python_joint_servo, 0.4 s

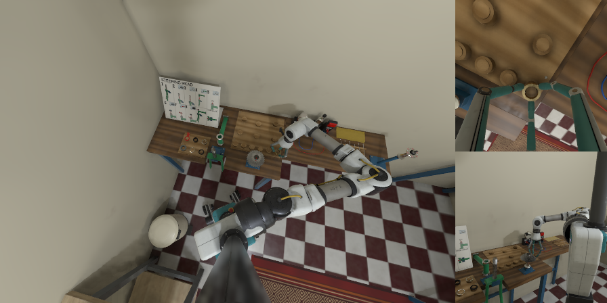R joints 83 106 -94 114 -93 75 -45, 311 -503 795, 0 0 -100, -60 -80 0, 39, tips 0 -24 200, 22 13 200, -23 14 200. Torso joints 284. Base. Camera 105 -34 1783, 33 -14 -93, -41 -91 0
arm.servo_j([1.454, 1.842, -1.635, 1.981, -1.631, 1.307, -0.781])
arm.gripper.move(0.039)
arm.move_thumb(0.000, -0.024, 0.200)
arm.move_index(0.022, 0.013, 0.200)
arm.move_middle(-0.023, 0.014, 0.200)
torso.move(0.284)
base.move(0.000, 0.000, 0.000)

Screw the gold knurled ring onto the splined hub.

arm.servo_j([1.468, 1.861, -1.574, 1.999, -1.605, 1.375, -0.890])
arm.gripper.move(0.024)
arm.move_thumb(0.000, -0.017, 0.199)
arm.move_index(0.016, 0.009, 0.198)
arm.move_middle(-0.017, 0.010, 0.199)
